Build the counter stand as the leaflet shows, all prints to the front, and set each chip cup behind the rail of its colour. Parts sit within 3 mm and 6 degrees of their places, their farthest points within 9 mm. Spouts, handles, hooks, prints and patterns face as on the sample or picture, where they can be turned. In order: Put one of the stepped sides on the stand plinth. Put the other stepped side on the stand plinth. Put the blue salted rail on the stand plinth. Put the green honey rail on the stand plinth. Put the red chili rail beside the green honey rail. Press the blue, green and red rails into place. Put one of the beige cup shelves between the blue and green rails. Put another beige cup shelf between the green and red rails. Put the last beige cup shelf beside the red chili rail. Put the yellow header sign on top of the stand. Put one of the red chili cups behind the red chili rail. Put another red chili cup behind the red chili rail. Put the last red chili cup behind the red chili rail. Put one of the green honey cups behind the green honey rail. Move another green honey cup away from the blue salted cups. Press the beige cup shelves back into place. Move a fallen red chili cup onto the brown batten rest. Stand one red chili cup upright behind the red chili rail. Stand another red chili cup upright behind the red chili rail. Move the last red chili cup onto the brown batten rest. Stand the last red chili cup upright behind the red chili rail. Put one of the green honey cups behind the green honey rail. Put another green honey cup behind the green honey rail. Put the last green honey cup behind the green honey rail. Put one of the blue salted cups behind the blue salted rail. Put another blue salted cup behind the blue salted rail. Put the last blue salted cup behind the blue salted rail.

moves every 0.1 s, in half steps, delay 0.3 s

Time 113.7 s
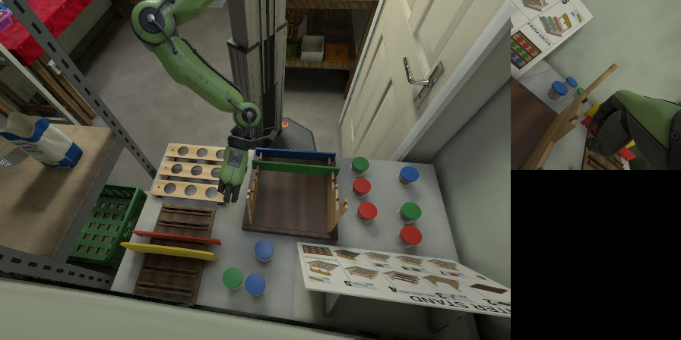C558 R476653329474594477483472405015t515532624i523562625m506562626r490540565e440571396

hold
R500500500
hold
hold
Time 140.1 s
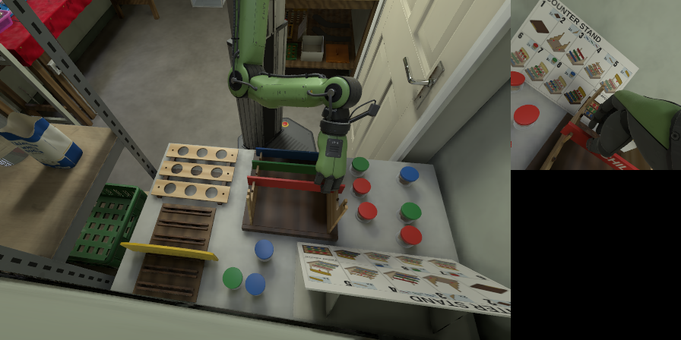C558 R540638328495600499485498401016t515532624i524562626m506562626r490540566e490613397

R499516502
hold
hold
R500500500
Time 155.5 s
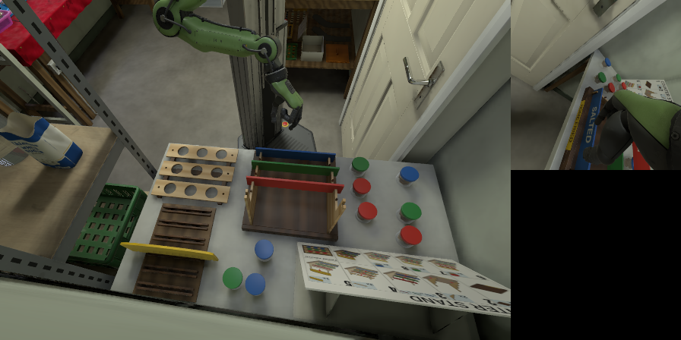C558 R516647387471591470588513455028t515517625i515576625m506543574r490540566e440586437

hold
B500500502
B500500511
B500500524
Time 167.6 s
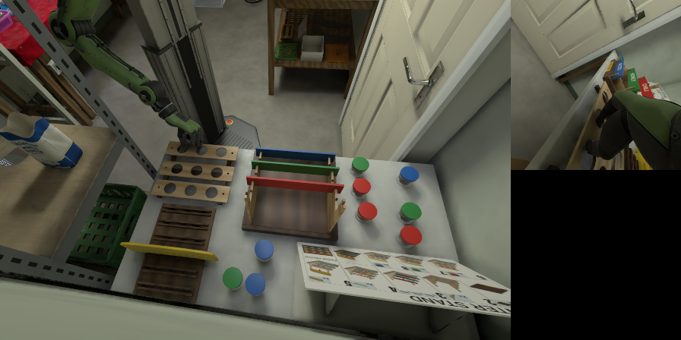C558 R435673385493587451599500485013t515528624i515569625m506544566r490538558e361591441

R579456479496506481500
R586460477496508483500
R591466475496508488500
R593472476495508490500
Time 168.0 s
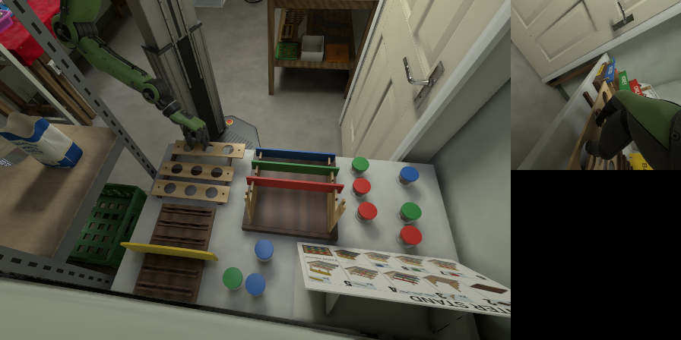C558 R446666382500587451598490482013t515528624i515569625m506544566r490538558e365595439

R595478477496506494500
R597482477496504499500
R599484478497502501500
R600488481496498505500
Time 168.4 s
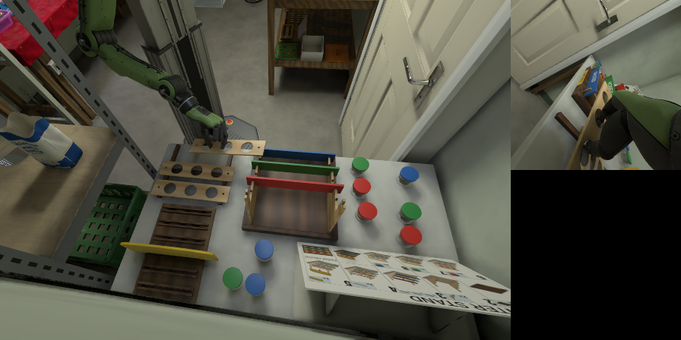C558 R465659376505585448595480477013t515528624i515569625m506544566r490538558e380605441

R599490482497496507500
R598492484498492510500
R599496482500490511500
R599500482501490513500
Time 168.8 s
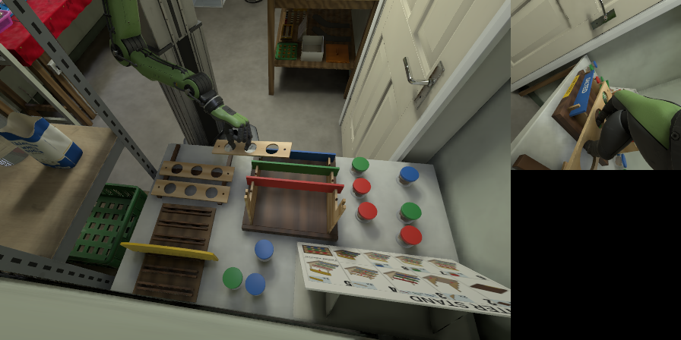C558 R485656372503584446596482477013t515528624i515569625m506544566r490538558e403613441

R590506477503490514500
R577512472505492515500
R550516476506496511500
R525512484506500507500
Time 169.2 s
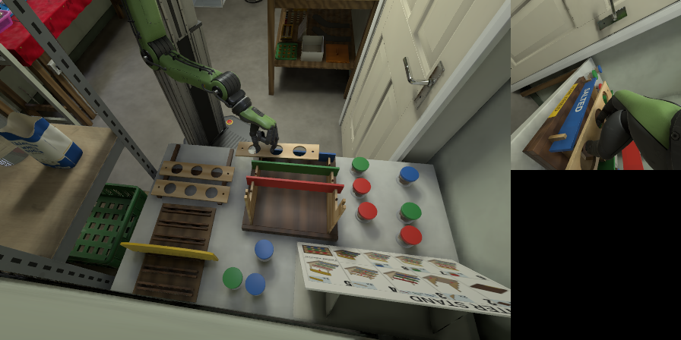C558 R506656368499584446598491483013t515528624i515569625m506544566r490538558e426613437

R509508493505502504500
hold
hold
hold
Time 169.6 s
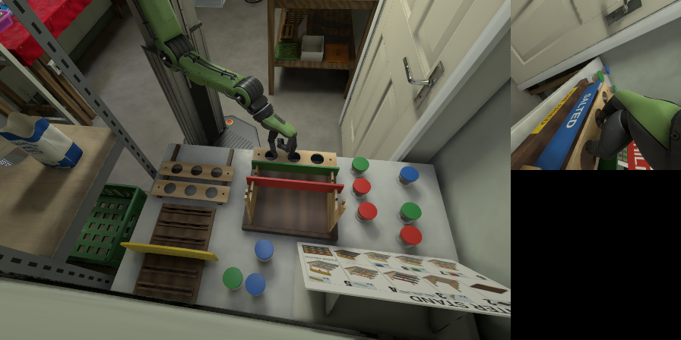C558 R515659363493586449599499485013t515528624i515569625m506544566r490538558e436610432

hold
R498504499
R498510499
R498514499
R500514500
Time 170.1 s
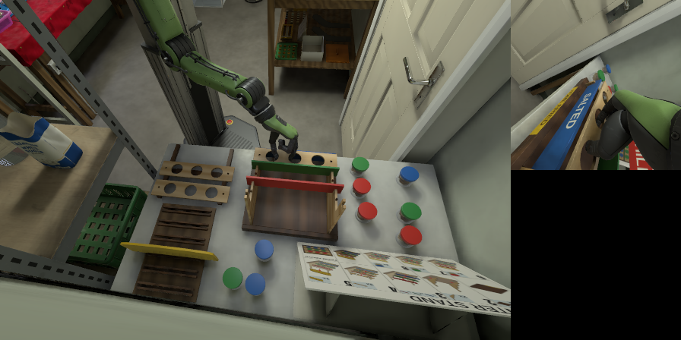C558 R515659363493586450599499485013t515528624i515569625m506544566r490538558e436610432

R502512501498498499500
R501512503
R499512502500500500500
R500508500
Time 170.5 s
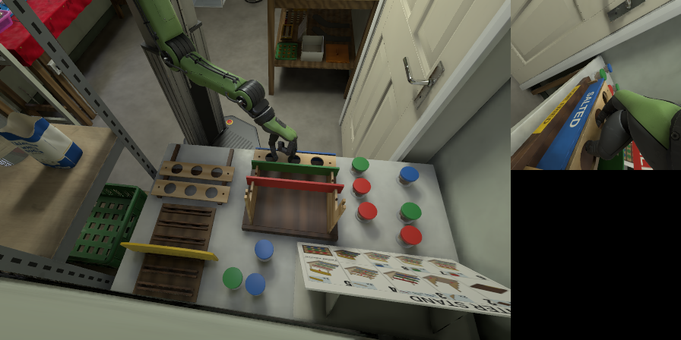C558 R515662363493586450599499485013t515528624i515569625m506544566r490538558e436610432

R500504500
hold
hold
hold
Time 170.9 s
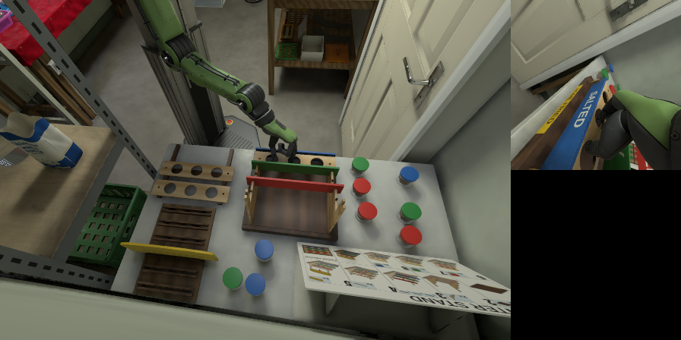C558 R515664363493586450599499485013t515528624i515568625m506544566r490538558e436610432

hold
Rt501506499i501494499
Rt500499500i500499500
Rt500498500i500501500
Rt500497500i500503500
Rt500497500i500504500
Rt500492500i500507500m500500502r500500502
R500500500i500504500m500500505r500501504
Rm500500506r500501505
Rm500500505r500501504
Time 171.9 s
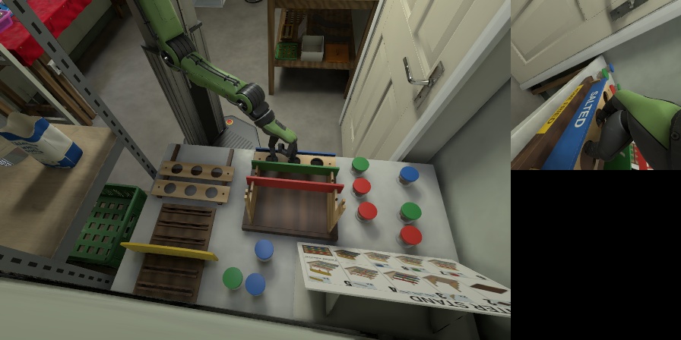C558 R515664363493586450599499485020t515524624i515573625m506544566r490538558e436610432

Rm500500503r500501503
R500494500m500500502r500501502
R500482500
R509476499505506498500
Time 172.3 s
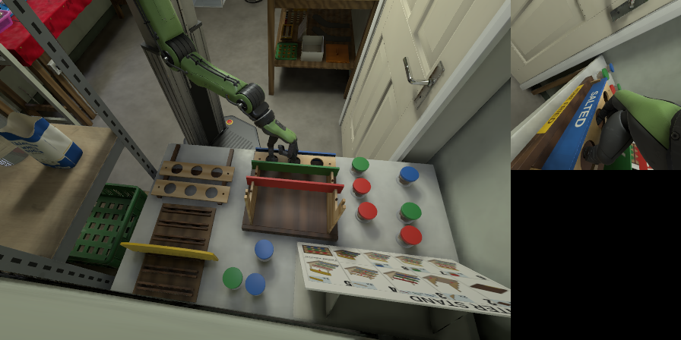C558 R515664363493586450599499485027t515518624i515576625m506543573r490539564e436610432

R525476497514512497500r500500501
R543482495521516495500
R556488494524520492500
R564492495525522490500
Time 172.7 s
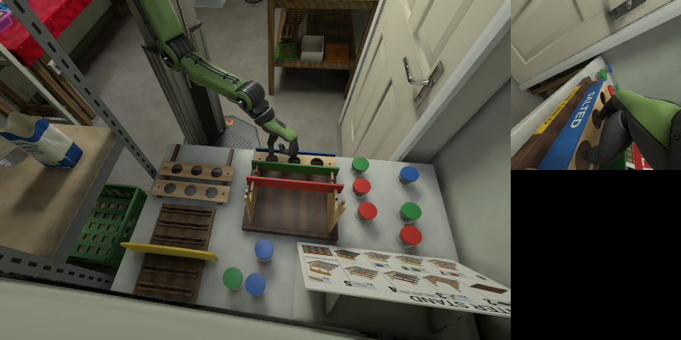C558 R516661363493587452598498482027t515518624i515576625m506543574r490540565e438609431

R569492494524522488500
R569494494523520490500
R565496493521520491500
R554498493520520493500
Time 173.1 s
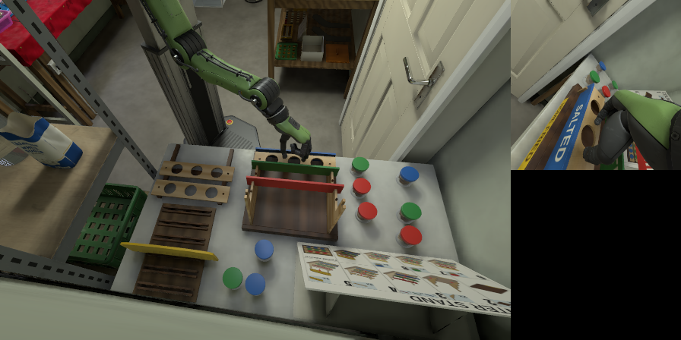C558 R527659362492595469595498468027t515518624i515576625m506543574r490540566e451603425

R541502494517518494500
R527504496512514496500
R513510499507508498500
R504512501
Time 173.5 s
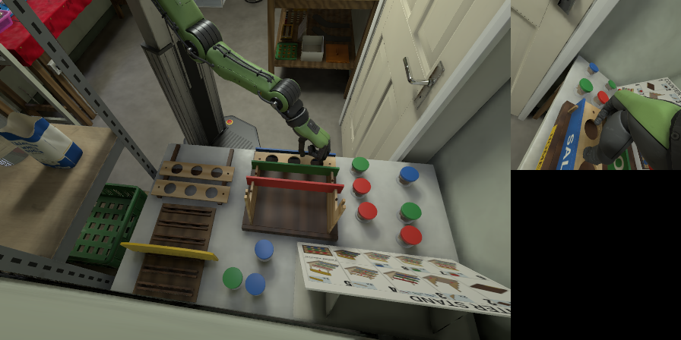C558 R540658361495599485589498454027t515518624i515576625m506543574r490540566e463593419

R497514503
R497514503500500500500
R497516503
R497518503
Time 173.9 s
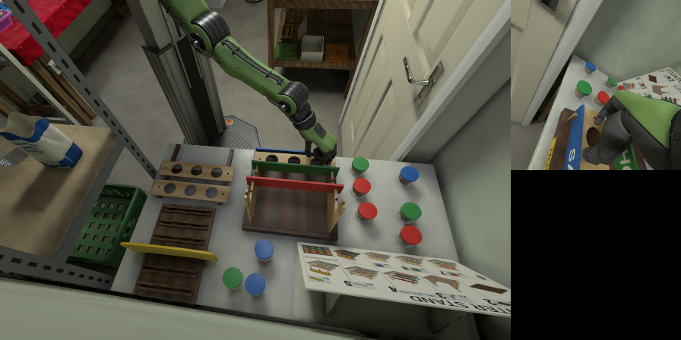C558 R542660361495599490587499450027t515518624i515576625m506543574r490540566e466589417

hold
R497512503
R497504501i500501501
R498496499
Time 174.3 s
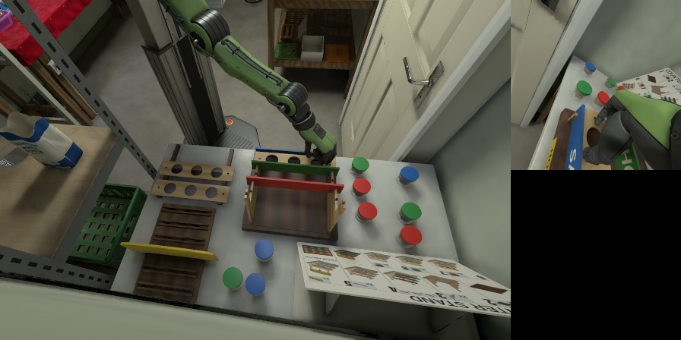C558 R542661361496599489586498450027t515517624i515576625m506543574r490540566e467588417

R500488500
R500486500
hold
hold
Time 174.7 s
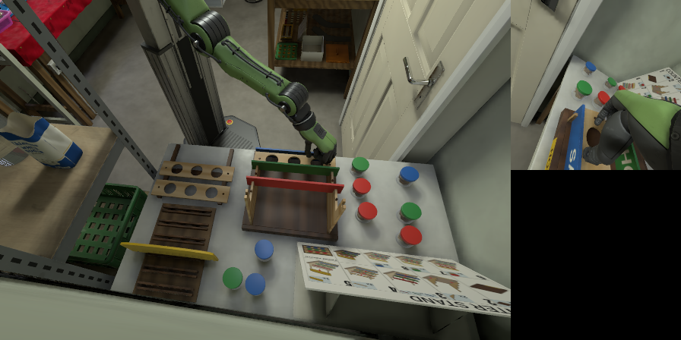C558 R542660361495599490586499450028t515517624i515577626m506543574r490540566e466590417

Ri500499499
hold
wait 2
R500502500
R500504500
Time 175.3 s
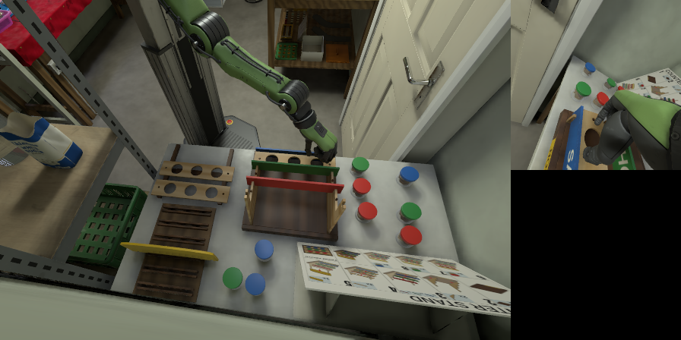C558 R542659361495599490587499450027t515517624i515576625m506543574r490540566e466590417

R500508500
R500512500
R497514501
R497514503
R494518504
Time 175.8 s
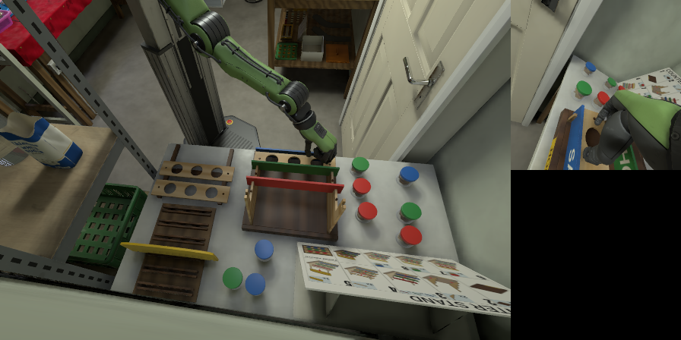C558 R542660361495599490587499450027t515517624i515576625m506543574r490540566e466589417

R494522504i500501501
R494522504503500503500
R495520502
R497512501501500503500
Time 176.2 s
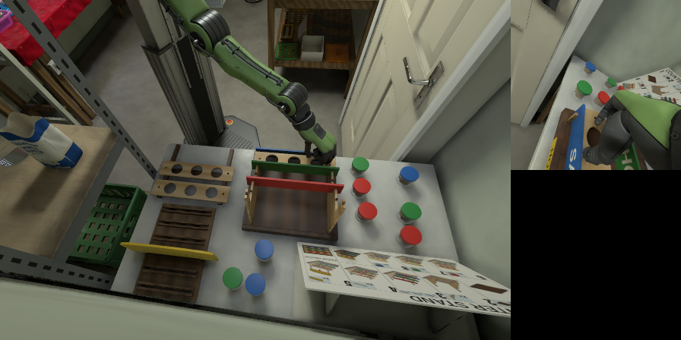C558 R542661361496599489587498450027t515518624i515576625m506543574r490540566e467588417

R498502499t501499500i501502500
R500494500500500500500
R500488500
R500488500i499500500
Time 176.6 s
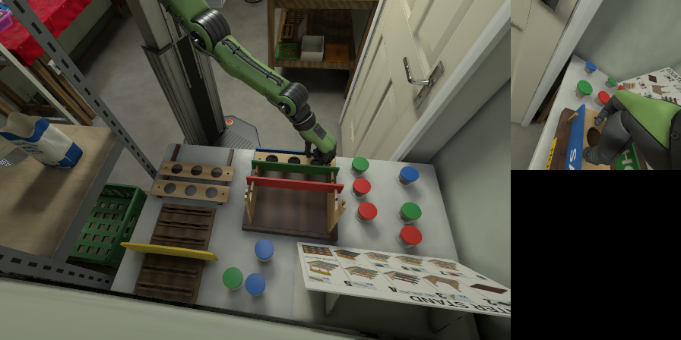C558 R542661361495599490587499450027t515518624i515576625m506543574r490540566e467589417

hold
Ri500499500
R500500500
hold
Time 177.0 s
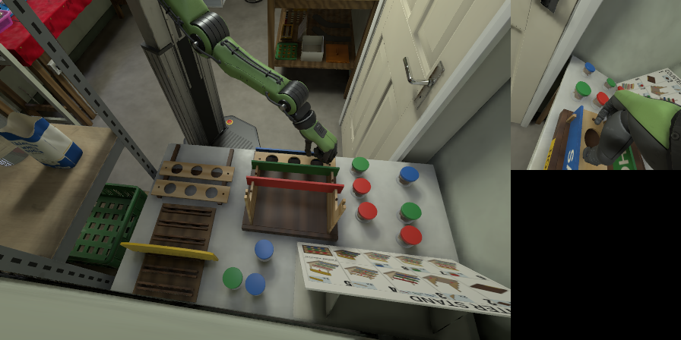C558 R542659361496599490586498450028t515517624i515577625m506543574r490540566e466590417

hold
R499492502
R497484501
R490482503498500499500
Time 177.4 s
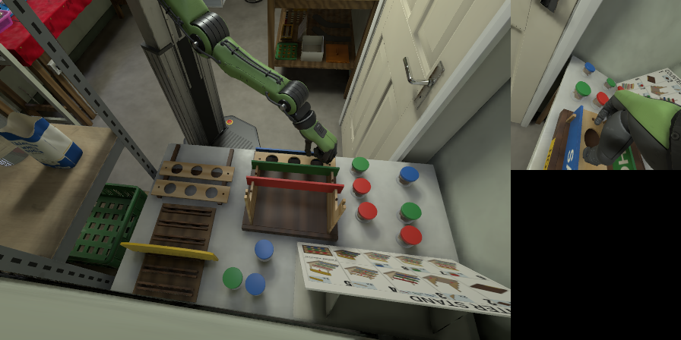C558 R542659361496599490586499450028t515517624i515577625m506543574r490540566e466590417

R478482502494498498500
R464482505492498499500
R450482507491498501500
R439482509491498501500
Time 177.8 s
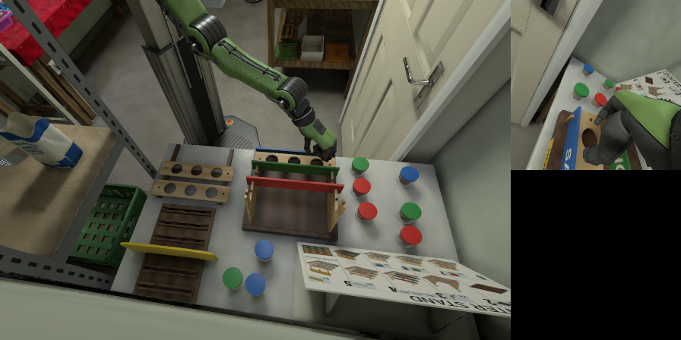C558 R540656361496599488587497450028t515517624i515577625m506543574r490540566e462594420

R430480509490498503500
R423480511492498505500
R416478513489498506500
R408476512489498506500
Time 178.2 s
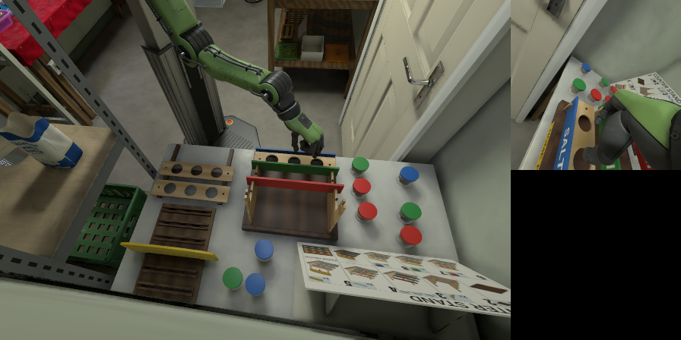C558 R528652363496598481587494452028t515517624i515577625m506543574r490540566e449604425

R402476514486498508500
R400474515486498509500
R400474515486496509500
R407476513486496509500
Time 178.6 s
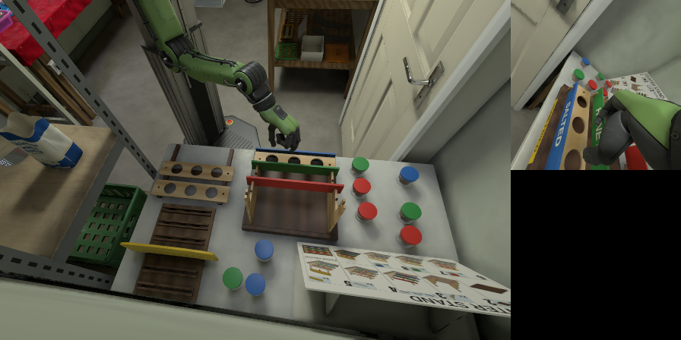C558 R509647365492596473588494454028t515517624i515577625m506543574r490540566e432610430

R418478513488496508500
R438484510491498507500
R461490506495498507500
R482496502
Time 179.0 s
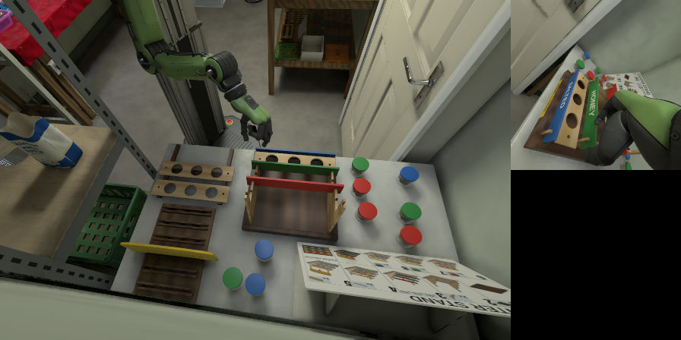C558 R490641368487592463590495457028t515517624i515577625m506543574r490540566e413612432

R496498500
R500500500500500500500
hold
hold
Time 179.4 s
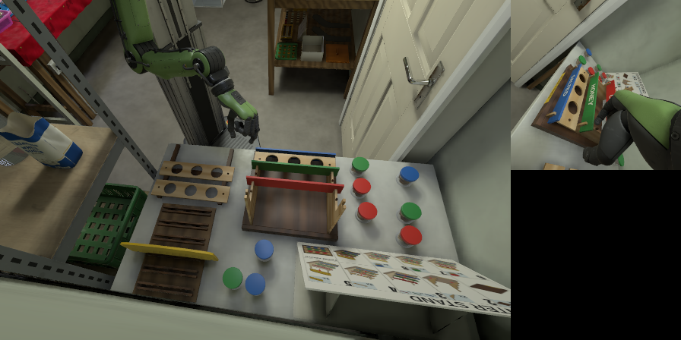C558 R484640369485591461591497458028t515517624i515577625m506543574r490540566e407611432

B504500498
B517500494
B533500489
B545499485
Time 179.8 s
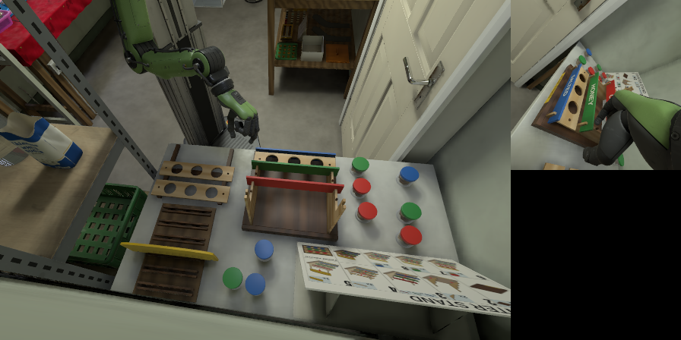C558 R484640369485591461590497458028t515517624i515577625m506543574r490540566e407611432

B548499484
B543499487
B529500492
hold
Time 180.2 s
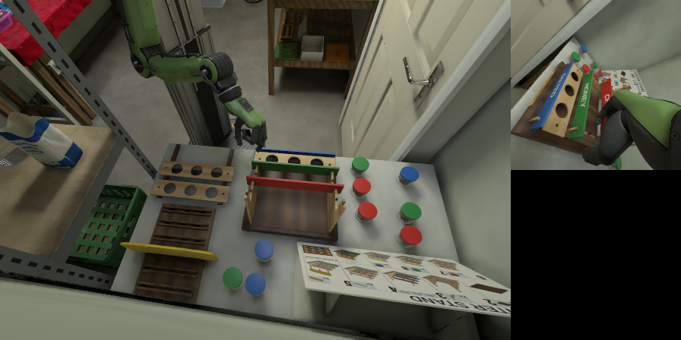C558 R493640356483591462589497454028t515517624i515577625m506543574r490540566e418611423

hold
hold
hold
hold
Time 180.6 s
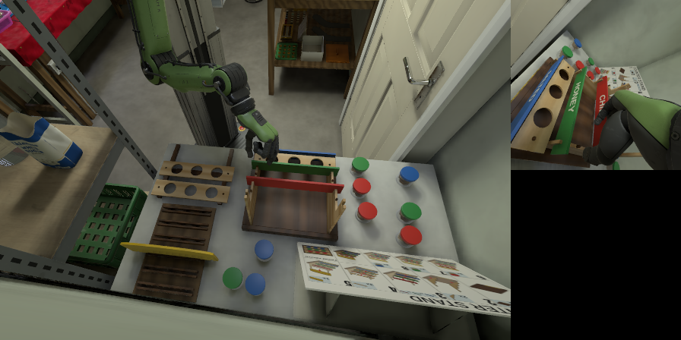C558 R496640351483591462588497453028t515517624i515577625m506543574r490540566e423611419

hold
hold
hold
hold
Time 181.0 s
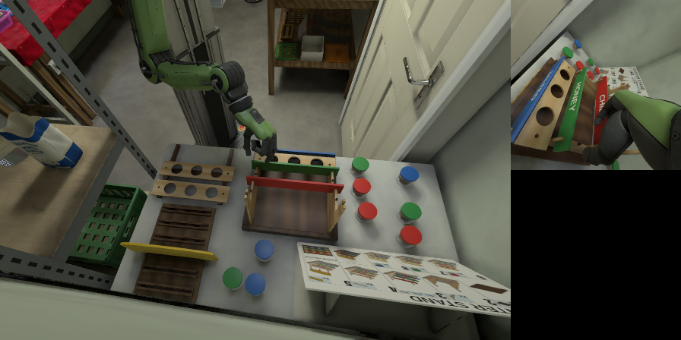C558 R496640351483591462588497453028t515517624i515577625m506543574r490540566e422611419

hold
R489506501497498501500
R473514506495496503500
R450526513492494504500
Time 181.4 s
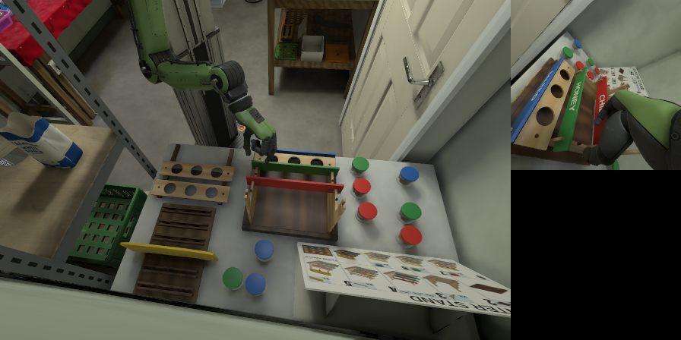C558 R496640351483591462588497453028t515517624i515577625m506543574r490540566e422611419

R431536518492492506500
R415546521491488508500
R410550523491484508500
R408554525491482508500
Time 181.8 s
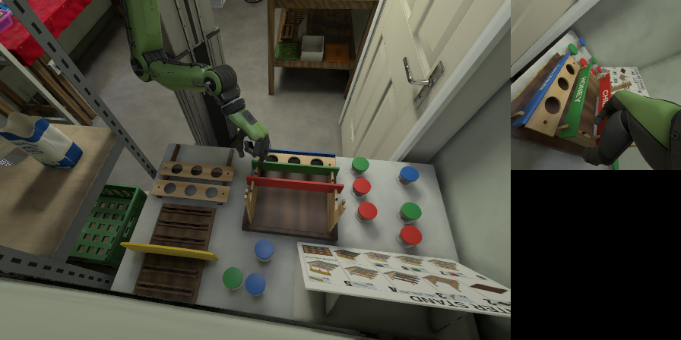C558 R487645353482588457590497457028t515517624i515577625m506543574r490540566e411609421

R408556523494482506500
R408560523496480505500
R414560525498480506500
R426554522499480504500
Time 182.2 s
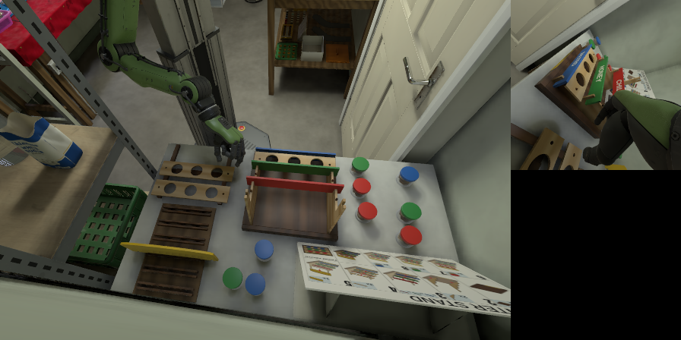C558 R468656358484585450595500468028t515517624i515577625m506543574r490540566e390600424

R440548516497484501500
R463534511498488499500
R481522506499494497500
R493510502499496497500
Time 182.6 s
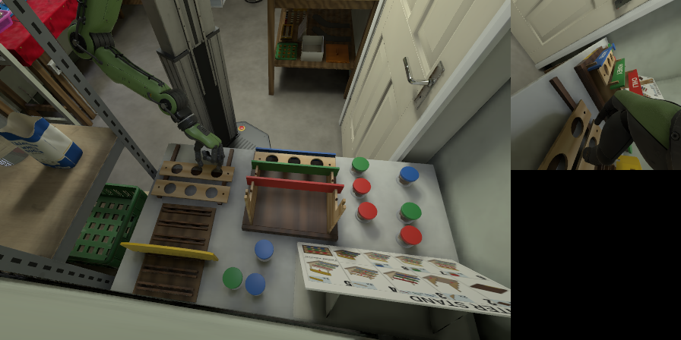C558 R452667362489584446598501482028t515517624i515577625m506543574r490540566e378592425

hold
hold
R501514503
R503526503499502502500
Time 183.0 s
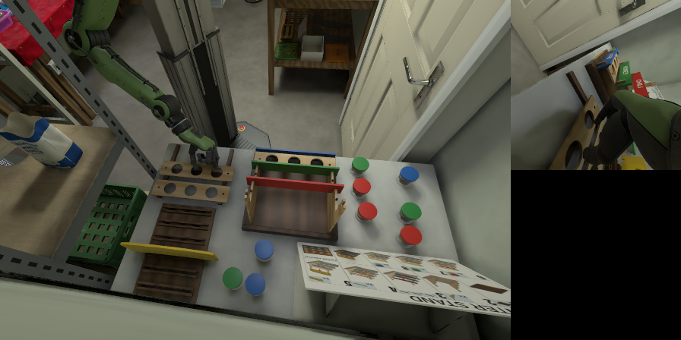C558 R450670363492583445599500485028t515517624i515577625m506543574r490540566e377591426

R504532501497502501500
R503526499
R500516500
hold
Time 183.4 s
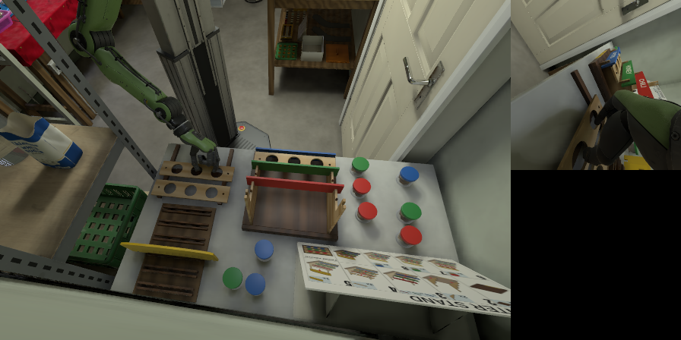C558 R450674363491583444599500484028t515517624i515577625m506543574r490540566e380594428

R499500502
hold
hold
R500500500
Rt500505500i500495500
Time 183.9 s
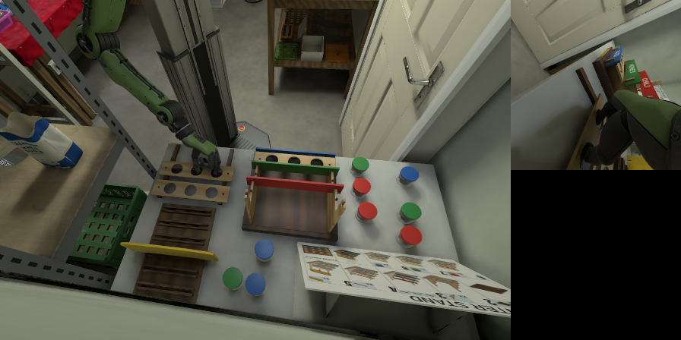C558 R450676363491582444599500484028t515517624i515577625m506543574r490540566e381595429

hold
Ri500495500
Rt500504500i500495500
Ri500495500
Rt500503500i500495500
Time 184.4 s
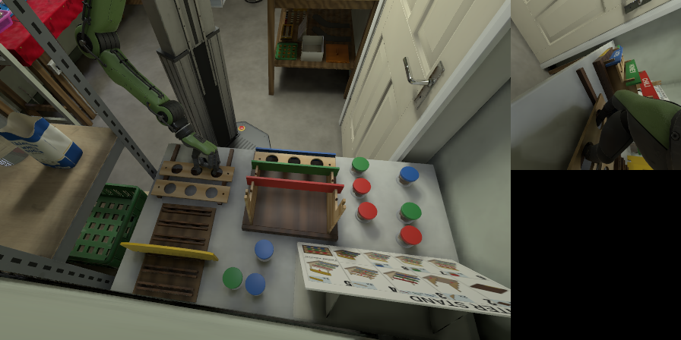C558 R450676363491583444599500484021t515521624i515572625m506543574r490540566e381595429

Rt500503500i500495500
Rt500501500i500499500
Rt500504499i500495498r500500499
Rt500509498i501490497m500500497r500500497
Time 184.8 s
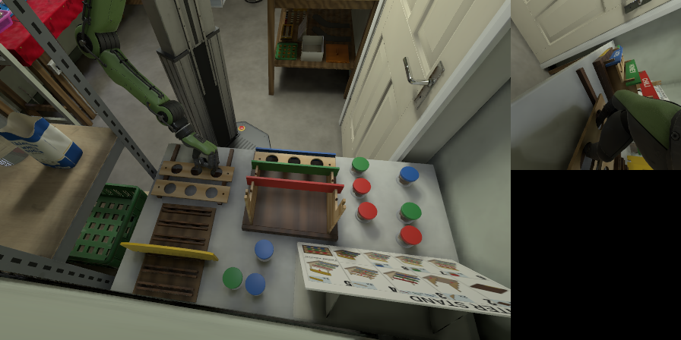C558 R450676363491582444599500484016t515524624i515567626m506543574r490540566e381595429

Rt501513497i502487496
Rm500500497r500500497
Rm500500497r500500497
Rm500500497r500500497
Rm500500497r500500497
hold
Rt501513497m500500497r500501497
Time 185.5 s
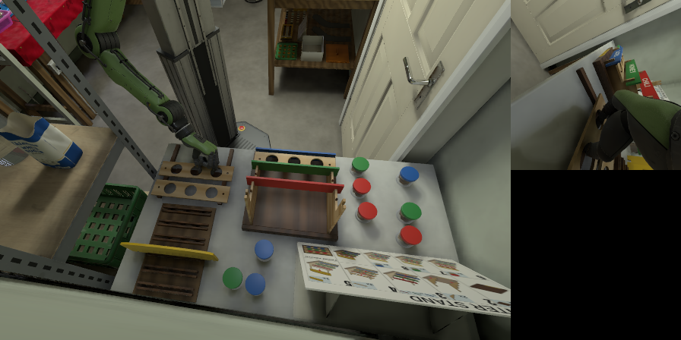C558 R450676363491582444599500484015t515525624i516565625m506544569r490540561e381595429

Rr500498499
hold
hold
hold
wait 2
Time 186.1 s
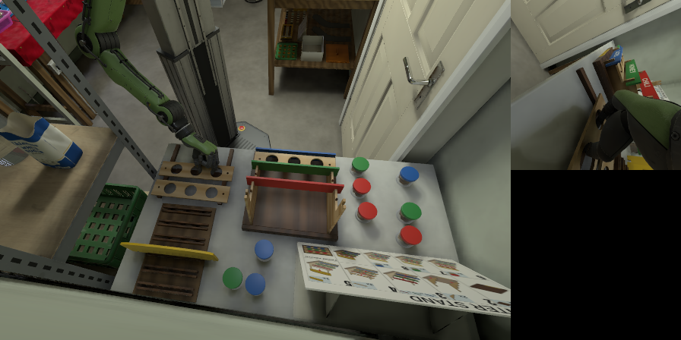C558 R450676363491583444599500484015t515525624i516565625m506544565r490538558e381595429

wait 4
R500492500
R500486500
R500482500
R500484500500500500500
R500490500
R501496503500500500500
hold
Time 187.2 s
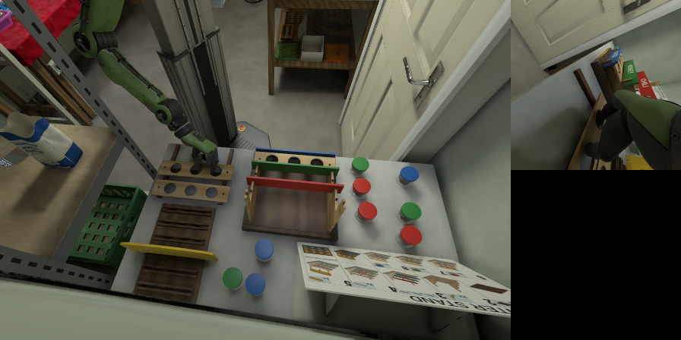C558 R450674363491583444599500485015t516525624i516565625m506544565r490538558e380594428

hold
R500500500
hold
hold
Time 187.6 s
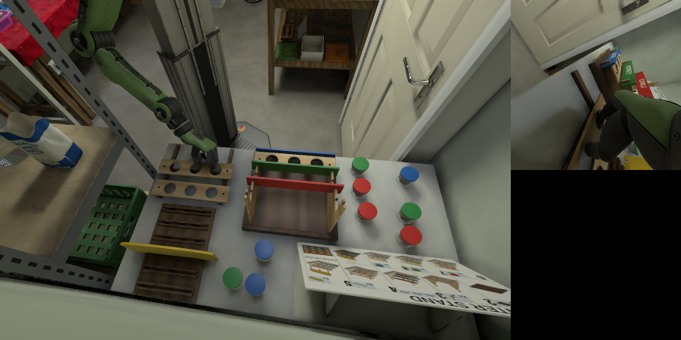C558 R450673363491583445599500485015t516525624i516565625m506544565r490538558e379593428

R508492509499498502500
R516484522499496502500
R528472543499492504500
R536464556496488505500
R543458569496488505500
R543456575497488503500
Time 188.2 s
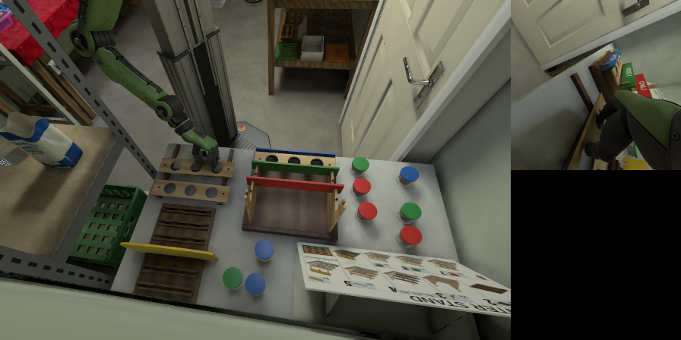C558 R452671366491583444599501487015t516525624i516565625m506544565r490538558e379594430

R542456577499490502500
R538458578500492500500
R536462577501494498500
R531464573
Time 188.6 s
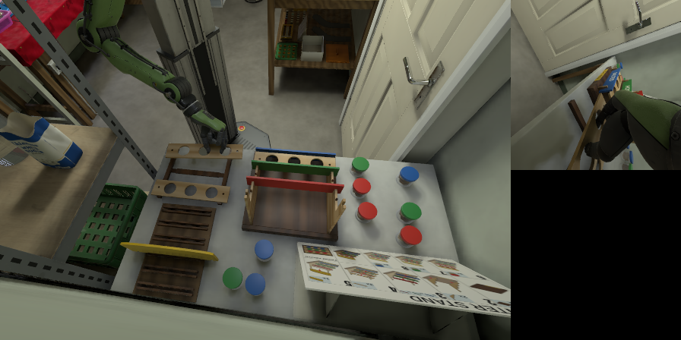C558 R461662380494581442600504495015t516525624i516565625m506544565r490538558e381596443

R524472556
R515482537501500498500
R506492519
hold
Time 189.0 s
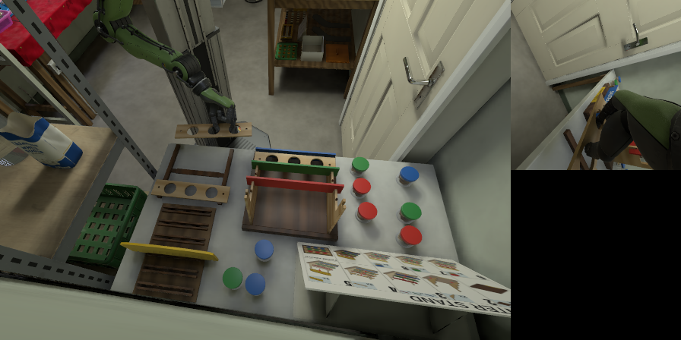C558 R469654395496581442600504499015t516525624i516565625m506544565r490538558e387598461

hold
hold
hold
hold
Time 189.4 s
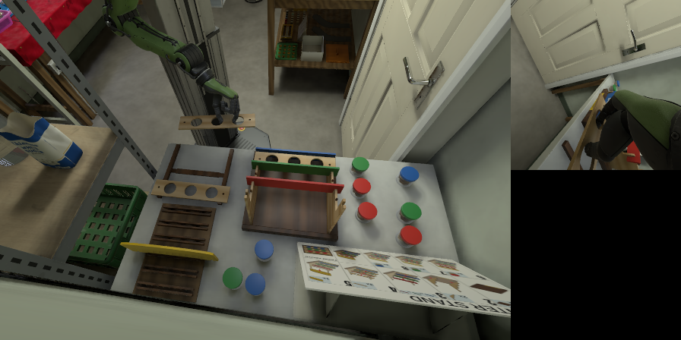C558 R470653398497581442600503499015t516525624i516565625m506544565r490538558e388597465

B500500496
B500500488
B500500479
B500500470
B500500462
